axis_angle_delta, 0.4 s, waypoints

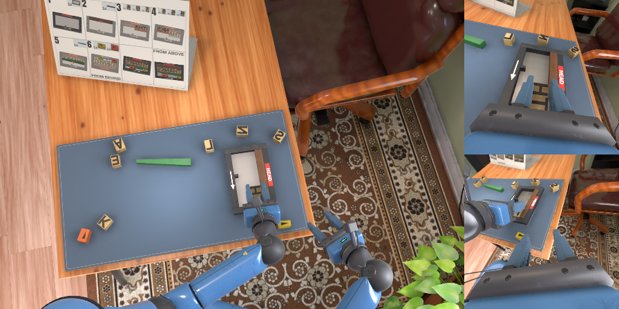R 490 -172 850, 53 63 -57, 76 -65 0, 46. L 545 20 795, 78 35 -53, 41 -91 0, 33. Base. Camera 170 -10 2211, 31 8 -95, 27 -96 0

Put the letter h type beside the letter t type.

right position: 0.0 0.0 0.0
left position: 0.0 -0.2 -0.1; rotation: 0.04 0.91 0.40 0.4; gripper: 4.8
base: 0.0 0.0 0.0
